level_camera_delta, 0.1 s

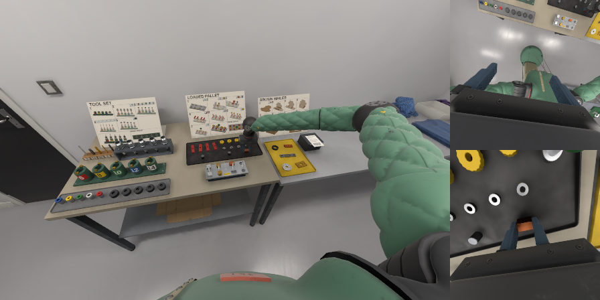R 144 714 702, 0 100 0, 100 0 10, 30. L -320 -130 225, 0 100 0, 98 0 17, 110. Base. Head -10 45. Camera 740, 0 71 70, 100 0 0

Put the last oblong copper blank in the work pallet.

R500501500500500500490 L500500500 B500500500
